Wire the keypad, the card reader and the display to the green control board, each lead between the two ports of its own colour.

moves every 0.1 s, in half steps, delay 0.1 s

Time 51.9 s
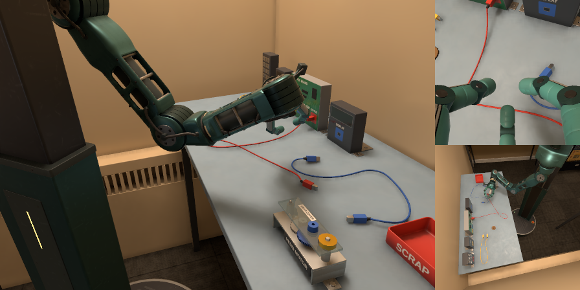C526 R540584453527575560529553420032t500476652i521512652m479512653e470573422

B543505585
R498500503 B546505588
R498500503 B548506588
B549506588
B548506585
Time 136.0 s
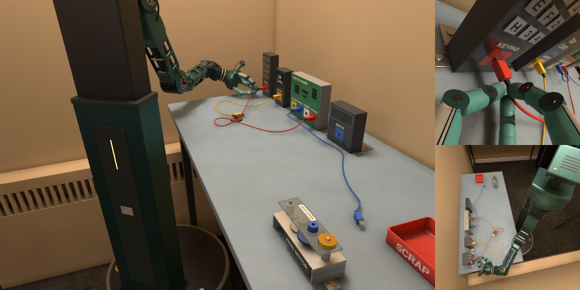C526 R532607602579530447454473415004t500488653i508505655m491505655e451581558

R532498513t500507497i490495494m514492494
R535500515t500510495i486492490m519489490
R535500515t500510495i484491489m520488488
R535502512t500505497i488493492m516490491
R532504508t500502499i491495495m513492494
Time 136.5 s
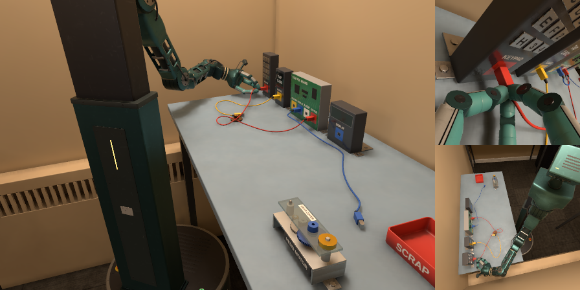C526 R535606604579530446453473416000t500493651i506503653m491505654e453579561

R528504508t500502499i490494494m514492493
R523504505
R515504502t500501499i494497495m510494494
R509504501t500499501i499499498m504497497
R506504499t500492501i508505499m495503498
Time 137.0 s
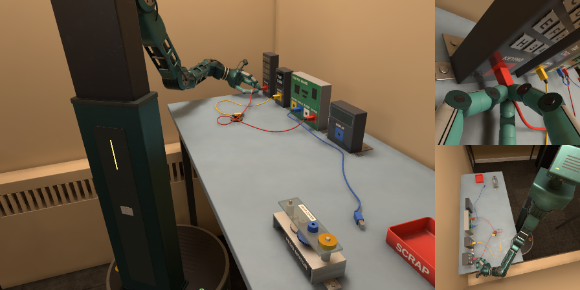C526 R536606604579530446453473416001t500492651i506504653m491505654e453580561

R504504498t500486502i514508500m489506499
R501502498t500488501i515509500m489506499
R494498501i508505500m491505499
R482494510i502501500m497502500
R476492516m501500501
